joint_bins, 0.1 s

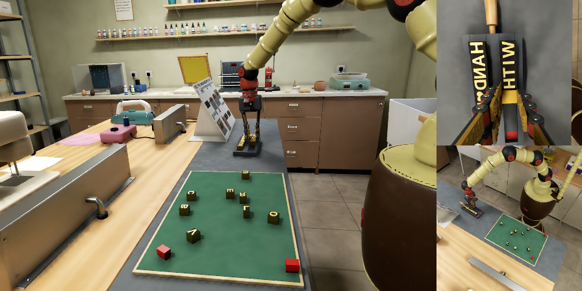R joints 27 37 27 67 -3 52 51, 636 -315 47, -6 -1 -100, -97 -24 6, 23. Torso joints 255. Base. Camera 246 772 400, 43 -84 -32, -89 -45 -4

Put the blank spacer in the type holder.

129 128 128 129 130 126 126 34 128 128 128 128
